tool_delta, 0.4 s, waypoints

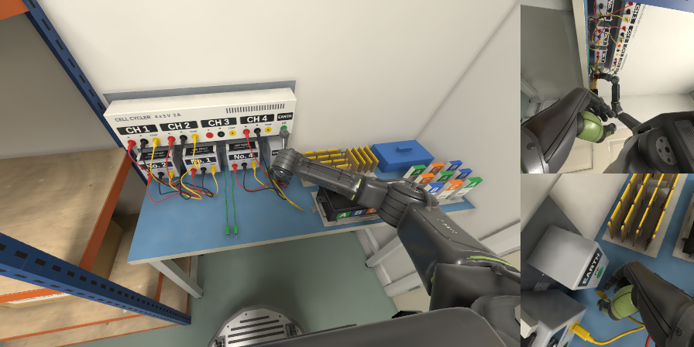R 37 579 515, -61 68 41, 79 54 30, 11, tips 15 29 124, 16 65 125, 6 44 74, -10 40 66, -21 39 60. L -217 563 -60, 75 -66 5, -7 -15 -99, 10, tips 15 -34 125, 21 -59 126, 4 -59 126, -13 -60 122, -28 -62 109. Base. Head -9 49. Camera 610, 0 75 66, 100 0 0

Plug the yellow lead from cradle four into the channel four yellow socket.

R500500504500500500499t500502500i500498500m500500500r500500500l500500499 L500500500500500500499t500500500m500500500r500500500l500500500 B500500500
